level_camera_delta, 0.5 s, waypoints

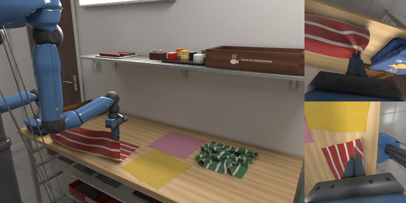R -207 588 1220, 2 100 2, -51 3 -86, 6. L -621 580 1457, 25 89 39, -86 1 52, 2. Base. Camera 724, -1 30 95, 100 2 0

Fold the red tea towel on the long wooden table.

R533519548483499511494 L535525551484499510498 B500501500
